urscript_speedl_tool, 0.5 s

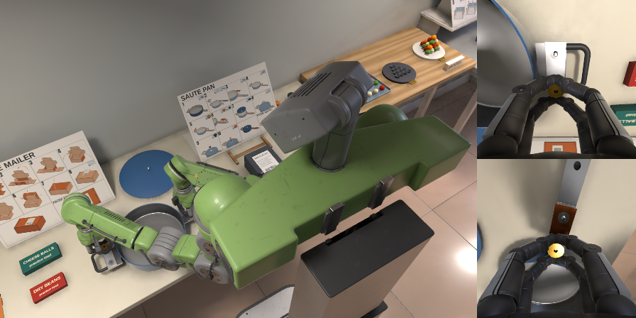R -219 1152 713, 0 100 0, 71 0 -70, 0, tips 19 -7 146, 18 4 146, -18 4 146, -18 -6 146. L -507 1155 577, 0 100 0, -88 0 -48, 0, tips 19 2 145, 18 -5 147, -18 -4 146, -18 3 146. Base. Camera 2041, -3 77 64, 100 3 0

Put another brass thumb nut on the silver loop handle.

speedl(in_tool([0.000, 0.001, 0.001, 0.00, 0.00, 2.13]), a=5) # right
rq_move(255) # right
set_thumb([0.000, 0.000, 0.000]) # right
set_index([0.000, 0.000, 0.000]) # right
set_middle([0.000, 0.000, 0.000]) # right
set_ring([0.000, 0.000, 0.000]) # right
speedl(in_tool([0.001, -0.001, 0.000, -0.01, 0.00, 2.04]), a=5) # left
rq_move(255) # left
set_thumb([0.001, -0.006, -0.002]) # left
set_index([0.000, 0.005, -0.003]) # left
set_middle([0.000, 0.003, -0.002]) # left
set_ring([0.000, -0.008, -0.004]) # left
set_base([0.000, 0.000, 0.000])
